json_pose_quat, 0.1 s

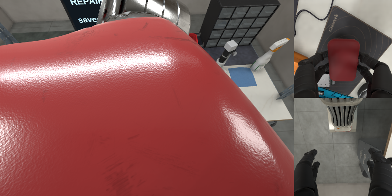R 326 2 204, 0 0 -100, 0 100 0, 126, tips 18 -74 147, 18 74 147, -18 74 147, -18 -74 147. L 213 534 48, 0 0 -100, 43 -90 0, 61, tips 18 39 146, 18 -38 146, -18 -38 146, -18 39 146. Camera 17 65 799, 3 47 -88, 100 -7 0
{"right": {"position": [0.326, 0.002, 0.204], "rotation": [0.000, 0.000, -1.000, 0.000], "gripper": 0.126, "thumb": [0.018, -0.074, 0.147], "index": [0.018, 0.074, 0.147], "middle": [-0.018, 0.074, 0.147], "ring": [-0.018, -0.074, 0.147]}, "left": {"position": [0.213, 0.534, 0.048], "rotation": [0.000, -0.975, -0.220, 0.001], "gripper": 0.061, "thumb": [0.018, 0.039, 0.146], "index": [0.018, -0.038, 0.146], "middle": [-0.018, -0.038, 0.146], "ring": [-0.018, 0.039, 0.146]}}

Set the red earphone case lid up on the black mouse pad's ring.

{"left": {"position": [0.212, 0.534, 0.036], "gripper": 0.046, "thumb": [0.018, 0.027, 0.144], "index": [0.018, -0.021, 0.143], "middle": [-0.018, -0.022, 0.143], "ring": [-0.018, 0.021, 0.143]}}
